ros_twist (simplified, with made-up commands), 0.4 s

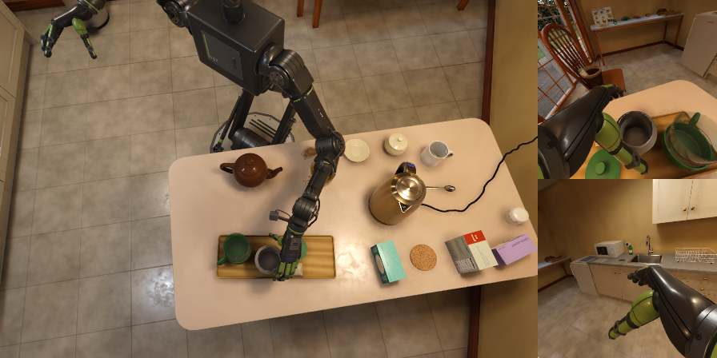R 436 -269 540, 65 41 -63, 70 -64 31, 96, tips 15 -12 123, 21 106 124, 4 106 125, -13 107 122, -28 104 102. L 516 513 144, 39 -34 -85, -73 -68 -6, 96, tips 15 27 114, 21 -121 115, 4 -121 116, -13 -122 112, -28 -118 92. Base. Camera 651 603 1335, -28 -21 -94, -59 81 -1

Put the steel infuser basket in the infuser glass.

right_twist: {linear: {x: 0.000, y: 0.000, z: 0.000}, angular: {x: 0.00, y: 0.00, z: 0.00}}
right_gripper: {position: 0.096}
right_thumb: {thumb_x: 0.000, thumb_y: 0.000, thumb_z: 0.000}
right_index: {index_x: 0.000, index_y: 0.000, index_z: 0.000}
right_middle: {middle_x: 0.000, middle_y: 0.000, middle_z: 0.000}
right_ring: {ring_x: 0.000, ring_y: 0.000, ring_z: 0.000}
right_little: {little_x: 0.000, little_y: 0.000, little_z: 0.000}
left_twist: {linear: {x: 0.011, y: -0.010, z: -0.026}, angular: {x: 0.00, y: 0.00, z: 0.00}}
left_gripper: {position: 0.096}
left_thumb: {thumb_x: 0.000, thumb_y: -0.027, thumb_z: 0.017}
left_index: {index_x: 0.000, index_y: 0.032, index_z: 0.021}
left_middle: {middle_x: 0.000, middle_y: 0.029, middle_z: 0.018}
left_ring: {ring_x: 0.000, ring_y: 0.028, ring_z: 0.020}
left_little: {little_x: -0.001, little_y: 0.028, little_z: 0.022}
cmd_vel: {linear: {x: 0.000, y: 0.000}, angular: {z: 0.000}}
